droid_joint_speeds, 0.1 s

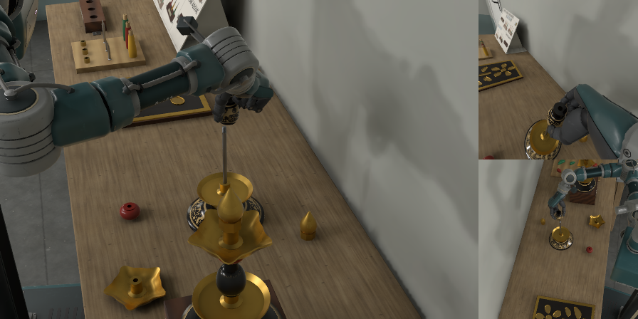R joints 75 72 -75 105 116 -60 -12, 472 -192 252, -29 29 -91, 71 71 0, 21, tips 14 21 124, 15 70 125, 7 45 63, -10 42 56, -22 41 51. Torso joints 724. Base. Camera 402 -1246 888, 7 81 -58, 100 -8 0

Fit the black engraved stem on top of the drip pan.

[-0.08, 0.02, -0.03, 0.07, -0.05, 0.10, 0.00, 0.94, 0.000, 0.000, 0.000, 0.000, 0.000, 0.000, 0.000, 0.000, 0.000, 0.000, 0.000, 0.000, 0.000, 0.000, 0.000, 0.000, 0.000, 0.000, 0.00]
